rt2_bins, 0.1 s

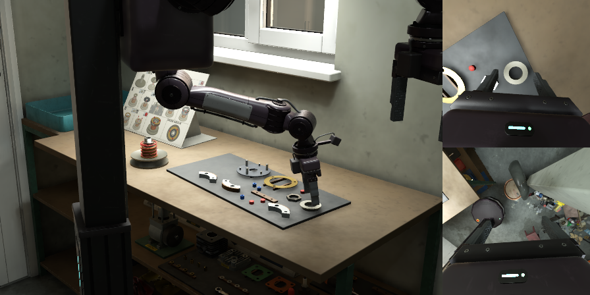R 343 -496 1226, 0 0 -100, 0 -100 0, 110. L 481 89 850, 17 -4 -98, -24 -97 0, 77. Base. Camera -236 -1201 1466, 31 90 -31, 94 -33 0

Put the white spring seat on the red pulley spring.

0 128 128 128 128 128 128 0 128 128 126 128 128 128 77 128 128 128
